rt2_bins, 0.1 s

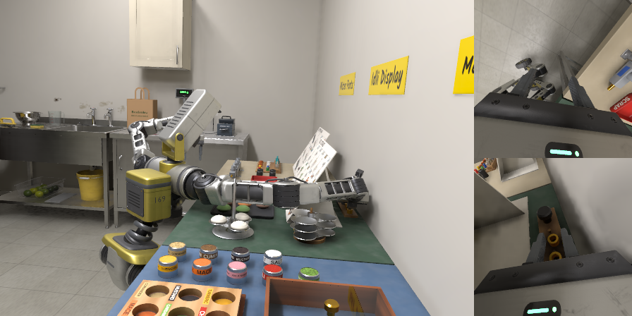R 554 -488 34, 70 51 -50, 59 -81 0, 31. L 351 297 110, 0 0 -100, 83 -56 0, 66. Base. Camera -730 -1200 441, 67 72 -17, 74 -68 4

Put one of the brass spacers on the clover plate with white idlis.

0 128 128 128 128 127 128 255 128 128 128 128 128 128 102 128 128 128
